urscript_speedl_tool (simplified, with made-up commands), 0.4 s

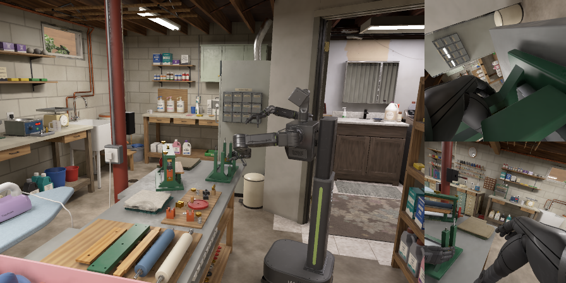R 327 342 2360, -36 84 -40, -92 -26 29, 81, tips 13 -10 103, 18 89 104, 3 90 105, -11 90 102, -24 88 86. L 135 592 2192, -88 41 26, -30 -3 -95, 38, tips 13 -14 105, 17 -65 105, 3 -65 105, -11 -65 102, -23 -66 92. Base. Camera 667, 0 20 98, 100 -2 0

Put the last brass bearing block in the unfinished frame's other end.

right: speedl(in_tool([0.000, 0.000, 0.000, 0.00, 0.00, 0.00]), a=5)
right: rq_move(0)
right: set_thumb([0.000, 0.000, 0.000])
right: set_index([0.000, 0.000, 0.000])
right: set_middle([0.000, 0.000, 0.000])
right: set_ring([0.000, 0.000, 0.000])
right: set_little([0.000, 0.000, 0.000])
left: speedl(in_tool([-0.123, 0.005, -0.057, 0.00, 0.00, 0.00]), a=5)
left: rq_move(134)
left: set_thumb([0.000, 0.000, 0.000])
left: set_index([0.000, 0.000, 0.000])
left: set_middle([0.000, 0.000, 0.000])
left: set_ring([0.000, 0.000, 0.000])
left: set_little([0.000, 0.000, 0.000])
set_base([0.000, 0.000, 0.000])
